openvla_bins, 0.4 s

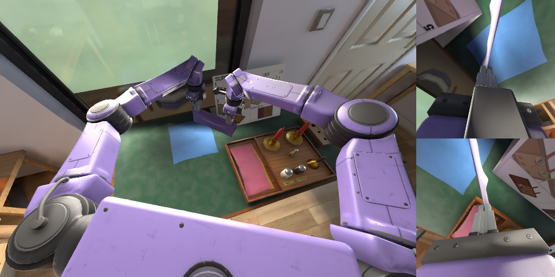R 103 -85 669, 0 54 84, 47 -74 48, 2. L -55 -158 713, 1 53 85, -47 75 -46, 2. Base. Head 10 58. Camera 688, 0 -53 -85

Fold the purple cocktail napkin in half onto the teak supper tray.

138 142 119 130 138 140 8 144 135 124 131 138 140 8 128 128 128 128 128
